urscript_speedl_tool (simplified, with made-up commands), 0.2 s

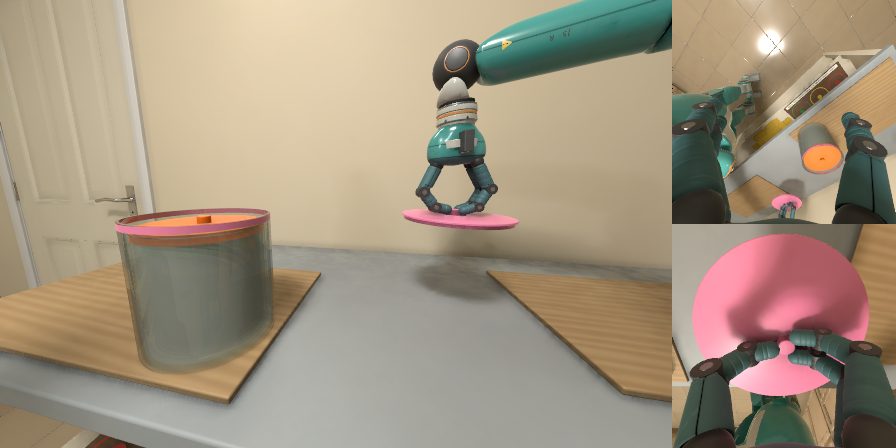R 207 53 391, 6 100 -1, 100 -6 -6, 8, tips 0 -13 129, 12 13 131, -12 11 131. L -380 -185 -18, 0 100 0, -51 -1 86, 126, tips 0 75 145, 12 -74 147, -12 -74 147. Base. Head -35 10. Camera 1086, 0 18 98, 100 0 0

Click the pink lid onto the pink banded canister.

right: speedl(in_tool([-0.054, -0.262, -0.081, -0.02, 0.01, 0.00]), a=5)
right: rq_move(255)
right: set_thumb([0.000, 0.000, 0.000])
right: set_index([0.000, 0.000, 0.000])
right: set_middle([0.000, 0.000, 0.000])
left: speedl(in_tool([0.000, 0.000, 0.000, 0.00, 0.00, 0.00]), a=5)
left: rq_move(0)
left: set_thumb([0.000, 0.000, 0.000])
left: set_index([0.000, 0.000, 0.000])
left: set_middle([0.000, 0.000, 0.000])
set_base([0.000, 0.000, 0.00])
set_head([0.00, 0.00])
